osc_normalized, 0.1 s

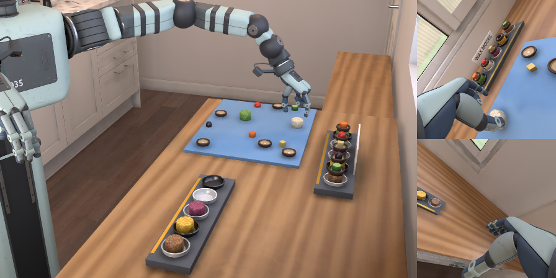R 511 -234 285, 0 0 -100, 100 0 0, 81, tips 13 -10 103, 18 89 104, 3 90 105, -11 90 102. L 493 619 71, 1 -1 -100, -99 -14 -1, 34, tips 12 -8 105, 12 -72 105, 5 -37 62, -8 -34 55. Base. Camera 1221 -558 639, -61 66 -43, 74 67 0

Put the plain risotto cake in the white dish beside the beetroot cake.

[0.000, 0.000, 0.000, 0.000, 0.000, 0.000, -1.00, 0.000, 0.000, 0.000, 0.000, 0.000, 0.000, 0.000, 0.000, 0.000, 0.000, 0.000, 0.000, -0.008, 0.038, -0.024, 0.003, 0.011, 0.010, 0.15, 0.000, 0.000, 0.000, 0.000, 0.000, 0.000, 0.000, 0.000, 0.000, 0.000, 0.000, 0.000, 0.000, 0.000, 0.000]
